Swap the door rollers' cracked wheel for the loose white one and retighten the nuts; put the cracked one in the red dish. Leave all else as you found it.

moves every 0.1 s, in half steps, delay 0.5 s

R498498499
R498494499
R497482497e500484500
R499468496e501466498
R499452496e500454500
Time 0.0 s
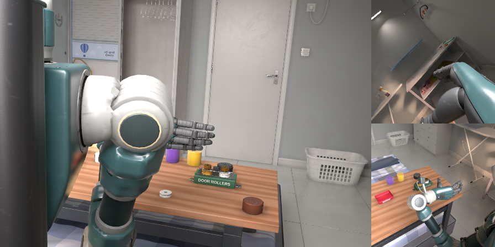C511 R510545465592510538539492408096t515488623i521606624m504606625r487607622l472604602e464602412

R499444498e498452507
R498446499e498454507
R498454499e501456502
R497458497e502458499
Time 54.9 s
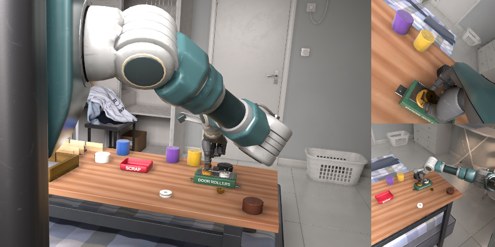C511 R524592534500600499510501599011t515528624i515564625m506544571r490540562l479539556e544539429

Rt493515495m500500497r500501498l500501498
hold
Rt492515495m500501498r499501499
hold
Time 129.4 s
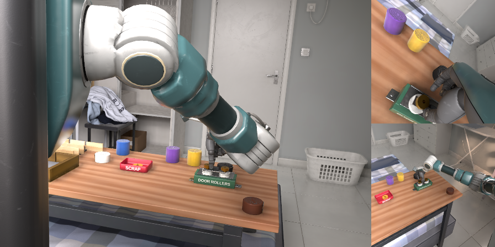C511 R526592538500600499523501597023t510519624i515568625m506544574r490540566l478539560e536547432

R498498436t499500500
R516496475t497496500
R527500499i500499500
R534500497t498497500i499498500
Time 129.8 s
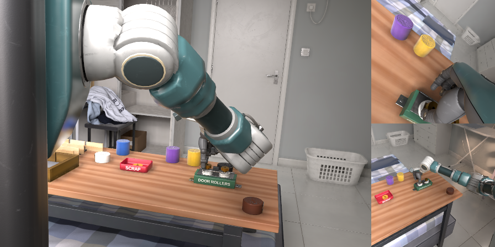C511 R519592540500600500522500597020t517522625i515570625m506544575r490540566l478539560e534548432

R536500487499502498500i499497500
R529500486i499493499
R522498521i500490499
R515498556i500491499
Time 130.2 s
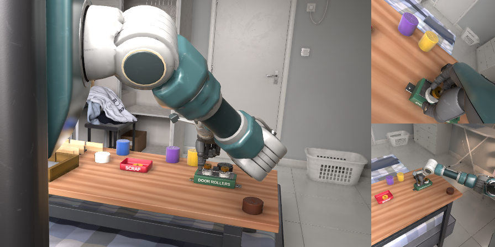C511 R519592531499600500522500598018t517525624i516572625m506544575r490540566l478539560e539548426

R497498550i500497500
R482500519i500501500
R474498503t502504500i500503501
R466500505t505506500
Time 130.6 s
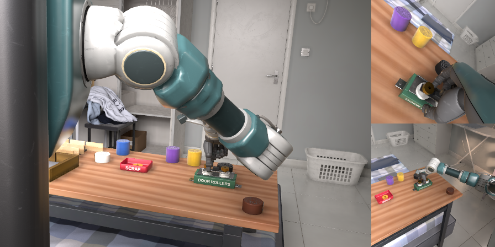C511 R527592530500600500523500597020t515523624i515573625m506544574r490540566l478539560e541546426

R465498515t507507500
R468500512t508511499
R474500472t507515499
R479498427t502509499
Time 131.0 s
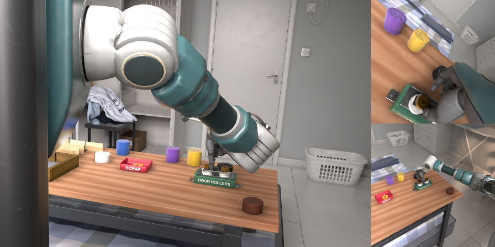C511 R526592538500600499523500597023t510519624i515568625m506544574r490540566l478539560e536546432

R498496436t499500500
R517496477t497496500
R527500499i500499499
R534498497
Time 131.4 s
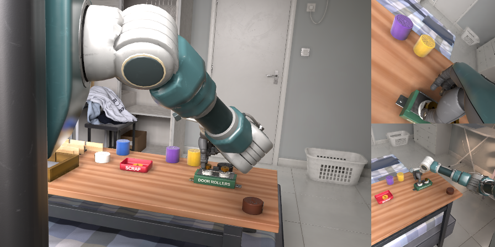C511 R519592540500600500523500597019t517523624i515570626m506544575r490540566l478539560e534548432

R536498487
R529498486i499492498
R520498522i500490498
R515498558i500492499
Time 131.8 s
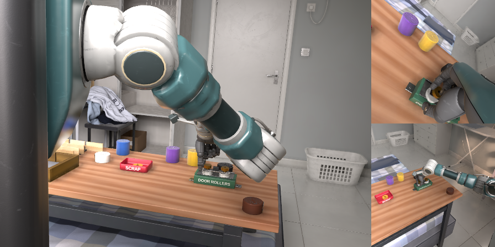C511 R519592531500600501522499598018t516525624i516572626m506544575r490540566l478539560e539548426

R499500550i500497500
R482500519i500501501
R472498503i500502501
R467498507t505506500i500502501
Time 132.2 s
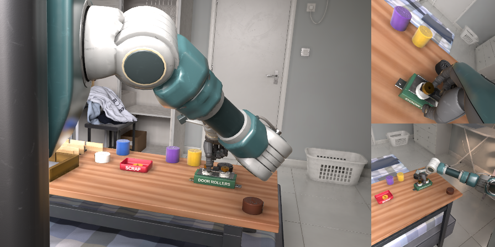C511 R526592530500600500523500597020t515523624i515572625m506544574r490540566l478539560e541547425

R464498513t508507500i500501500
R468500512t509511500
R474500472t506514499
R479498429t503510499e542508446
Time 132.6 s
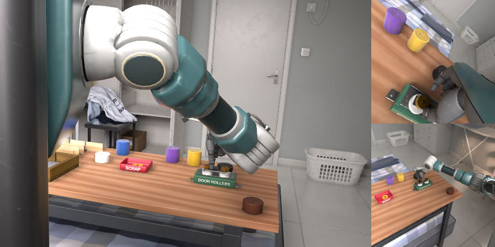C511 R526592538500600499523500597023t510519624i515569625m506544574r490540566l478539560e536547432

R498496436t499500500e540500454
R516496475t497497500
R526500497t497496500
R534500497t498497500
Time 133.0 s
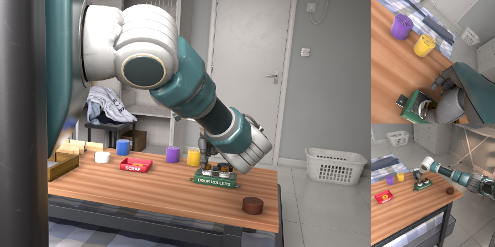C511 R519593540500600500523500597020t517523625i515570625m506544574r490540566l478539560e534548432

R536500487
R531500484i498493499
R523500500i499490499
R512498522i500489499
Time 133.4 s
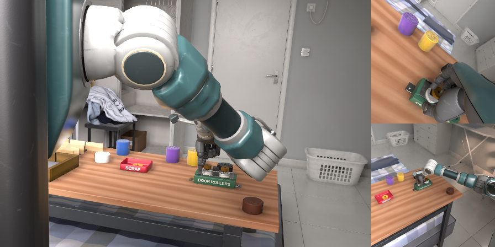C511 R519592531500600501522499598018t516525624i516572626m506544575r490540566l478539560e539548426

R502498524
Ri500499500
Ri500503500
hold
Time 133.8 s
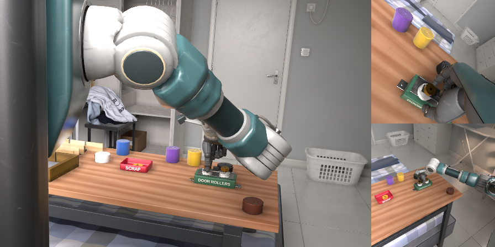C511 R526593529500600500523500597021t515523624i514574626m506544574r490540566l478539560e542547424

R500498500
R502498516
R503498528
R493498520
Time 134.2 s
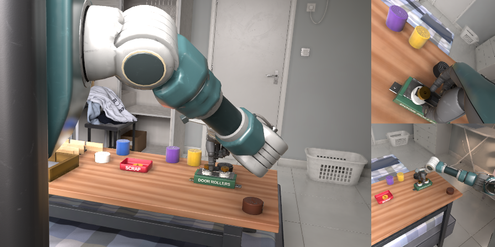C511 R527593533500600500523500597018t515523624i515567625m506544574r490540566l478539560e540546427

R481498505
R471498501t502504500
R467498507t504505500
R465498515t507505500
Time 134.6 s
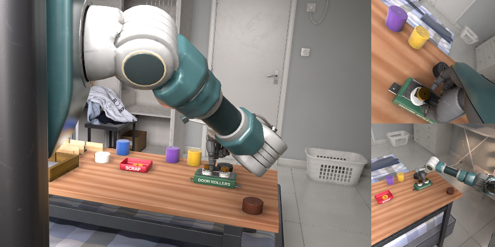C511 R527593536500600500523500597019t515523624i515570625m506544575r490540566l478539560e538546430

R462498512t511507500
R460498475t516510500
R463496439t520514500
R490498447t512509499
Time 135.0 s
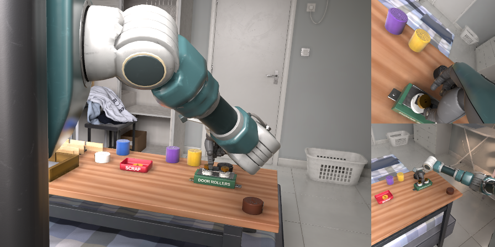C511 R525593537501600500523500597023t508520624i515570625m506544575r490540566l478539560e536547432

R517498477t499500500
R530498496t495496500
R532500496t494496501
R536500487
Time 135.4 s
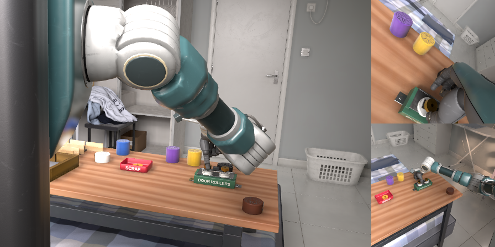C511 R518593536500600500522500597019t515523624i515570625m506544575r490540566l478539560e536549429

R538500488
R541500516i497499500
R531500546i498493500
R499496544i499497500
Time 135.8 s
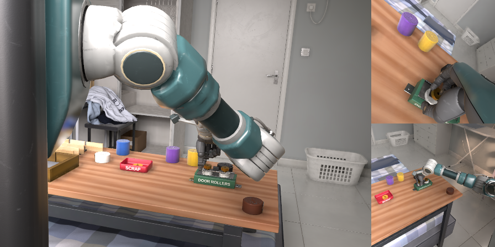C511 R519592532499600501522500598017t517525624i517569625m506544575r490540566l478539560e539548426

R478498518i500499500
R470498504
R468498504
R464498513t507504500
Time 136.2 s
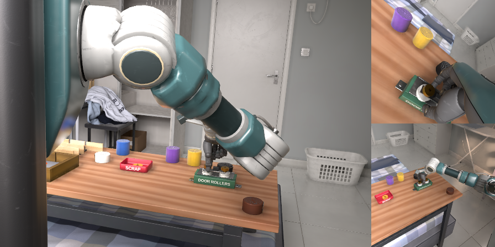C511 R528593533500600500523500597020t515523625i515572625m506544575r490540566l478539560e539547428

R462498512t511505500
R462496475t514510499e511504485
R465496439t518515499
R496498445t505507499
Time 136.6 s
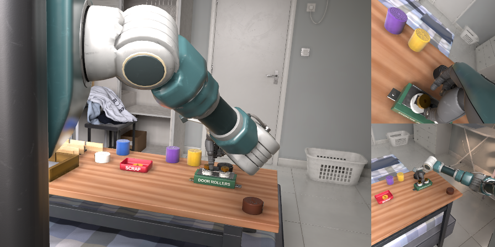C511 R526593537501600500523500597022t508520624i515570626m506544574r490540566l478539560e536547432

R521498476t498500501
R528498497t495497501
R532500496
R536500488
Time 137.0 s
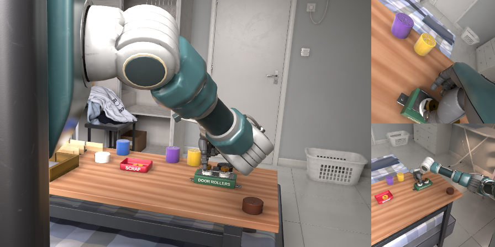C511 R518593536500600500522500597020t516522624i515571626m506544574r490540566l478539560e537548429

R539500484t499499500
R537500499
R519500518498500499500i498492499
R490498523500486500500
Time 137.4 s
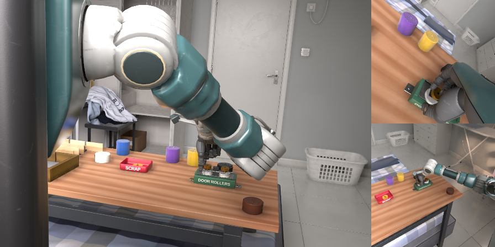C511 R519593532499600501522500598017t516524625i517570626m506544574r490540566l478539560e539547426

R474500517500468500500i500499500
R479500506499444498500
R492498500502426499500e517472508
R501496498502436499500e513474509
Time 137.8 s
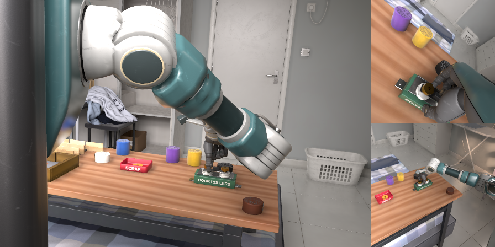C511 R527593531500600500523500597020t515523625i515572626m506544574r490540566l478539560e541546426

R503496497502468501500
hold
R497498497500498500500
hold
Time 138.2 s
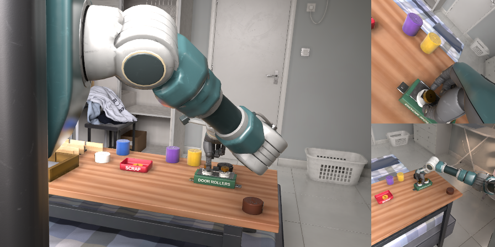C511 R523593534500600499493501600019t515523625i515570626m506544574r490540566l478539560e541543429

hold
hold
Rt500505500i500494500
hold
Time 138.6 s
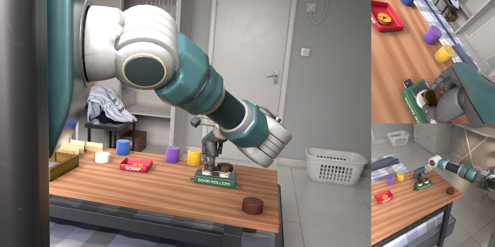C511 R523593534500600500471500596019t515523625i515570626m506544574r490540566l478539560e542542429

Rt500505500i500493500
Rt500505500i501493500
Rt500501499i500497499
Rt501516495i502484494m500500498r500500498l501501499
Rt503530488i505471487m500500497r500500497l501500497
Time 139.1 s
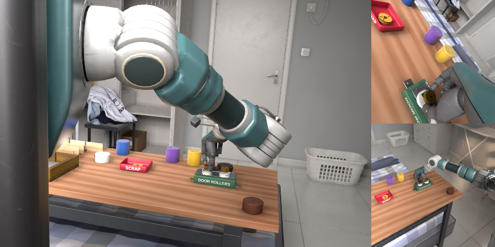C511 R523593534500600500471500596014t515526625i515566626m506544574r490540566l478539560e542542429

Rt505540482i508462480
R497496497500512500500m500500497r500500497l501500497
R497496497500534500500m500500497r500500497l501500497
R499496496500548500500m500500497
